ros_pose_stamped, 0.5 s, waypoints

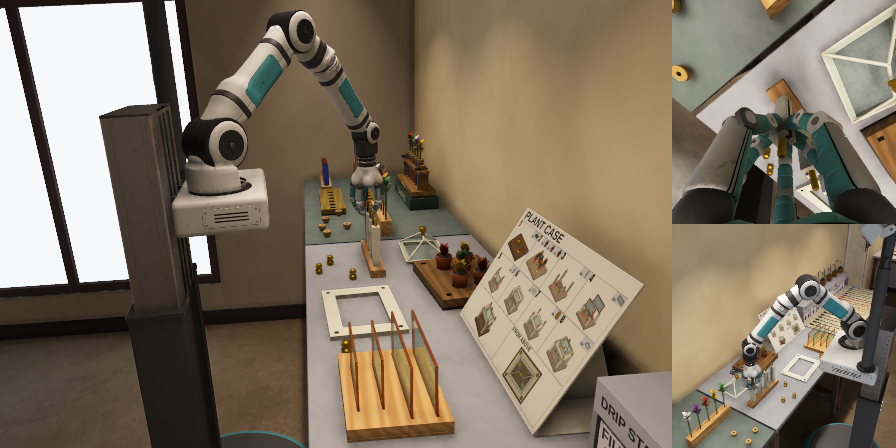R 486 357 955, 0 0 -100, -8 -100 0, 17, tips 0 -18 146, 16 -4 147, 6 14 145, -8 14 145, -16 -5 146. Base. Camera 158 -1187 1430, 14 94 -31, 99 -16 -5
pose: {position: {x: 0.4859, y: 0.3568, z: 0.9551}, orientation: {x: -0.999, y: 0.041, z: 0.001, w: 0.001}}
gripper: {position: 0.0170}
thumb: {thumb_x: 0.0000, thumb_y: -0.0179, thumb_z: 0.1465}
index: {index_x: 0.0157, index_y: -0.0038, index_z: 0.1466}
middle: {middle_x: 0.0064, middle_y: 0.0141, middle_z: 0.1455}
ring: {ring_x: -0.0079, ring_y: 0.0141, ring_z: 0.1452}
little: {little_x: -0.0164, little_y: -0.0048, little_z: 0.1465}
base: {forward: 0.0000, left: 0.0000, turn_left: 0.000}

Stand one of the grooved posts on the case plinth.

pose: {position: {x: 0.4908, y: 0.3561, z: 0.9901}, orientation: {x: -0.999, y: 0.040, z: 0.001, w: 0.002}}
gripper: {position: 0.0369}
thumb: {thumb_x: 0.0000, thumb_y: 0.0201, thumb_z: 0.1155}
index: {index_x: -0.0283, index_y: 0.0092, index_z: 0.0986}
middle: {middle_x: -0.0186, middle_y: -0.0249, middle_z: 0.0985}
ring: {ring_x: 0.0166, ring_y: -0.0228, ring_z: 0.1014}
little: {little_x: 0.0286, little_y: 0.0092, little_z: 0.0984}
base: {forward: -0.0005, left: -0.0003, turn_left: 0.000}
